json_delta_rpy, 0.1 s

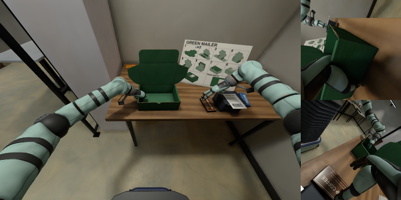R 608 -360 851, 7 1 -100, -9 100 0, 76, tips 12 -5 105, 18 84 106, 3 84 105. L 655 63 798, 43 5 -90, -5 100 3, 6, tips 11 -24 104, 17 -41 105, 3 -44 104. Base. Head 0 34. Camera 199 -1 1279, 68 0 -73, 0 -100 0

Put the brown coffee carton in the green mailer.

{"right": {"position": {"x": 0.4, "y": -1.2, "z": -14.8}, "grip": 0.95}, "left": {"grip": 0.00}}
